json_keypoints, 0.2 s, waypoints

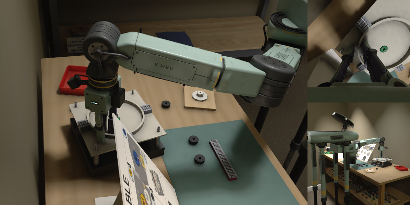R 801 167 101, 0 0 -100, -56 -83 0, 24. Base. Camera 883 787 703, -24 -74 -63, -97 25 7
{"arm": {"points": [801.4, 167.0, 221.0, 813.7, 185.4, 101.0, 789.2, 149.1, 101.0]}, "base": [0.0, 0.0, 0.000]}

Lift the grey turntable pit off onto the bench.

{"arm": {"points": [801.2, 167.2, 221.1, 806.9, 175.6, 101.1, 795.7, 159.0, 101.1]}, "base": [-0.1, 0.1, 0.000]}
